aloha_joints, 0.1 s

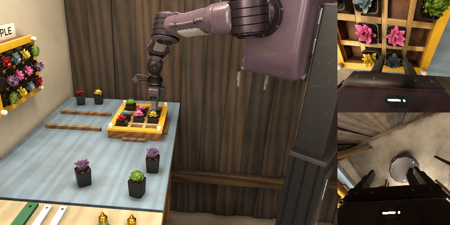R joints -29 6 10 141 24 -114 41, 277 -305 972, 0 0 -100, -93 -36 0, 110. L joints 79 -1 -115 45 -64 10 -5, 572 40 865, 0 0 -100, 58 -82 0, 51. Torso joints 832. Base. Camera -308 985 1411, 59 -70 -40, -76 -65 2
[1.385, -0.010, -2.015, 0.783, -1.120, 0.166, -0.081, 0.46, -0.514, 0.098, 0.172, 2.456, 0.419, -1.987, 0.710, 1.00, 0.832, 0.000, 0.000, 0.000]

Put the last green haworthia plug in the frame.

[1.455, 0.032, -2.014, 0.887, -1.144, 0.179, -0.032, 0.46, -0.517, 0.096, 0.171, 2.454, 0.420, -1.981, 0.709, 1.00, 0.833, 0.000, 0.000, 0.000]
